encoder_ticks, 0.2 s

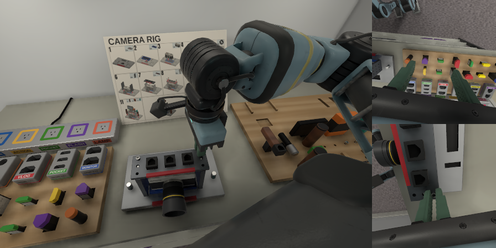R joints 124 45 -84 129 -81 96 6, 383 -167 145, -1 -1 -100, 98 -20 0, 9. L joints 154 62 -93 125 -61 102 -139, 367 271 270, 0 0 -100, 42 91 0, 70. Torso joints 367. Base. Head -27 47. Camera 200 -36 468, 61 -31 -73, -45 -89 0
3463,2561,1097,3518,1124,3137,2120,9,3802,2754,985,3475,1355,3213,466,70,367,0,0,2048,1745,2578

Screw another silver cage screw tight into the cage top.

3475,2562,1074,3520,1121,3123,2461,0,3798,2755,982,3477,1351,3209,466,70,369,0,0,2048,1744,2578
